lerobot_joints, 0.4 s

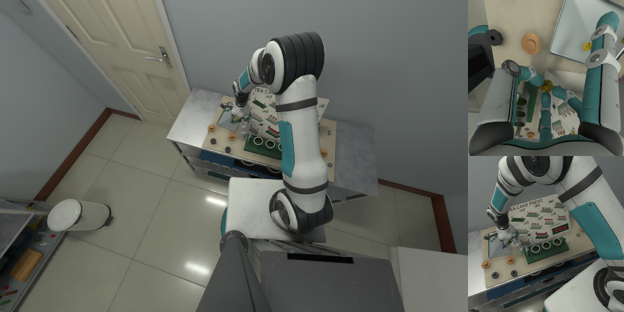R joints -20 42 101 0 37 76, 571 190 152, 1 1 -100, 57 -82 0, 22, tips 0 -19 132, 104 -34 137, 11 15 132, -12 16 132, -106 -35 135. Torso joints 797. Base. Camera 2 192 919, 40 2 -92, 6 -100 0
{"j1.pos": -20.3, "j2.pos": 41.5, "j3.pos": 101.1, "j4.pos": 0.3, "j5.pos": 36.6, "j6.pos": 75.6, "grip.pos": 14, "thumb_x.pos": 0.0, "thumb_y.pos": -19.3, "thumb_z.pos": 132.2, "index_x.pos": 104.1, "index_y.pos": -33.9, "index_z.pos": 136.8, "middle_x.pos": 10.8, "middle_y.pos": 15.1, "middle_z.pos": 132.3, "ring_x.pos": -11.5, "ring_y.pos": 15.6, "ring_z.pos": 132.3, "little_x.pos": -106.1, "little_y.pos": -34.5, "little_z.pos": 135.2, "t1.pos": 796.8, "forward.pos": 0.0, "left.pos": 0.0, "turn_left.pos": 0.0}

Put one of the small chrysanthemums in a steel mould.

{"j1.pos": -14.2, "j2.pos": 30.6, "j3.pos": 116.8, "j4.pos": -0.2, "j5.pos": 32.2, "j6.pos": 66.1, "grip.pos": 14, "thumb_x.pos": 0.0, "thumb_y.pos": -19.2, "thumb_z.pos": 131.7, "index_x.pos": 108.2, "index_y.pos": -35.2, "index_z.pos": 132.5, "middle_x.pos": 10.5, "middle_y.pos": 14.6, "middle_z.pos": 132.1, "ring_x.pos": -11.5, "ring_y.pos": 15.4, "ring_z.pos": 132.1, "little_x.pos": -108.8, "little_y.pos": -35.5, "little_z.pos": 132.8, "t1.pos": 796.8, "forward.pos": -0.1, "left.pos": -0.1, "turn_left.pos": 0.0}
